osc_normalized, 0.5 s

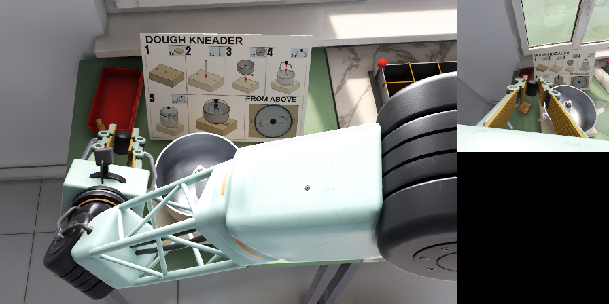R 778 -429 386, 1 -84 -54, -96 13 -23, 30. Base. Camera 594 63 1206, -1 -48 -88, -100 7 -2

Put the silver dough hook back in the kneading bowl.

[-0.444, 0.011, 0.074, -0.499, 0.165, 0.250, 0.99, 0.000, 0.000, 0.000]
